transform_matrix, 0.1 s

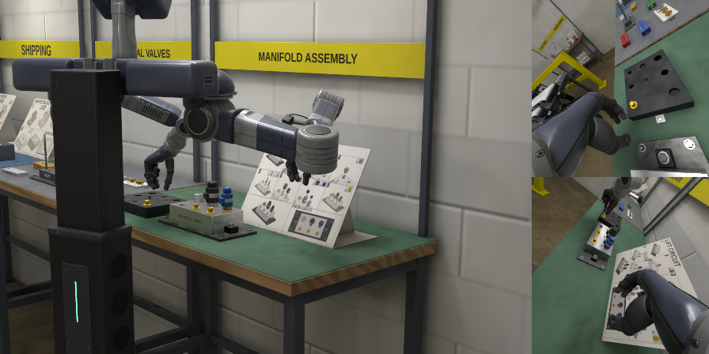R 374 -315 199, -1 0 -100, 59 81 0, 43, tips 15 18 124, 24 75 125, 6 76 125, -10 40 66, -22 39 59. L 481 218 113, -2 1 -100, -5 -100 -1, 25, tips 15 -27 124, 24 -67 125, 6 -67 126, -10 -40 66, -21 -39 59. Base. Camera -1443 -1138 571, 88 45 -18, 45 -89 0
right matrix: -0.806 0.592 -0.006 0.374 0.592 0.806 0.000 -0.315 0.005 -0.004 -1.000 0.199; gripper: 0.043; thumb: 0.015 0.018 0.124; index: 0.024 0.075 0.125; middle: 0.006 0.076 0.125; ring: -0.010 0.040 0.066; little: -0.022 0.039 0.059
left matrix: 0.999 -0.047 -0.024 0.481 -0.047 -0.999 0.011 0.218 -0.024 -0.010 -1.000 0.113; gripper: 0.025; thumb: 0.015 -0.027 0.124; index: 0.024 -0.067 0.125; middle: 0.006 -0.067 0.126; ring: -0.010 -0.040 0.066; little: -0.021 -0.039 0.059
base: 0.000 0.000 0.000

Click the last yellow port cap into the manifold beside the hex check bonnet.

right matrix: -0.806 0.592 -0.007 0.374 0.592 0.806 0.000 -0.314 0.005 -0.004 -1.000 0.199; gripper: 0.042; little: -0.021 0.039 0.058
left matrix: 0.994 0.112 -0.010 0.498 0.112 -0.994 0.007 0.267 -0.010 -0.008 -1.000 0.094; index: 0.024 -0.067 0.126
